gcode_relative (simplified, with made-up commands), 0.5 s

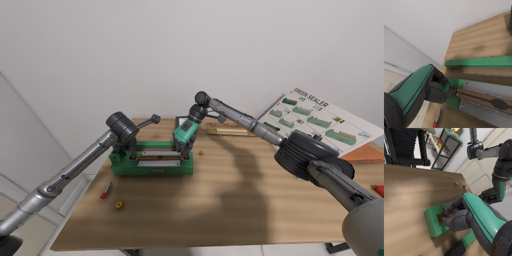R 513 -79 96, -1 -1 -100, -52 85 -1, 0, tips 15 36 124, 16 58 126, 6 43 74, -10 40 66, -21 39 60. L 552 137 96, -1 0 -100, -87 -50 1, 2, tips 15 -37 124, 15 -65 128, 6 -44 74, -10 -40 66, -21 -39 60. Base. Head -12 29. Camera 154 -18 495, 78 -18 -60, -20 -98 3

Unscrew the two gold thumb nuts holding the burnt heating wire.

T1 G91 G1 X-0.2 Y0.4 Z-0.2 A-0.4 B-0.1 C-60.0 S0.5
T2 G91 G1 X-1.3 Y-0.5 Z0.6 A-0.1 B0.1 C-59.8 S0.0
T2 M100 (index) 1.0 6.6 -1.8
